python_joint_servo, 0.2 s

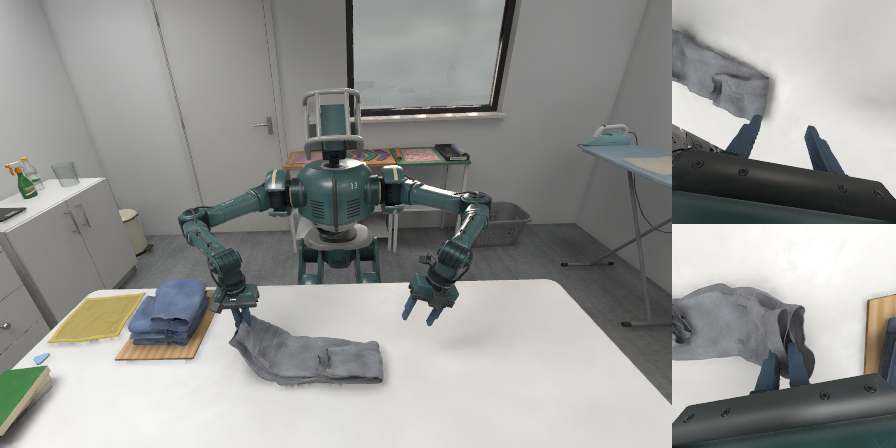R joints 88 50 -87 90 91 -90 -140, 506 -265 124, -1 5 -100, 0 -100 -5, 12. L joints 97 45 -96 79 112 -80 32, 541 218 159, -1 -33 -94, 0 94 -33, 61. Torso joints 295. Base. Camera 1217 28 803, -89 -2 -46, -1 100 -4
right.servo_j([1.535, 0.870, -1.514, 1.568, 1.593, -1.571, -2.442])
right.gripper.move(0.012)
left.servo_j([1.687, 0.790, -1.672, 1.374, 1.948, -1.394, 0.556])
left.gripper.move(0.061)
torso.move(0.295)
base.move(0.000, 0.000, 0.000)

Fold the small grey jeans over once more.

right.servo_j([1.590, 0.791, -1.503, 1.570, 1.612, -1.638, -2.360])
right.gripper.move(0.009)
left.servo_j([1.686, 0.791, -1.673, 1.375, 1.948, -1.393, 0.556])
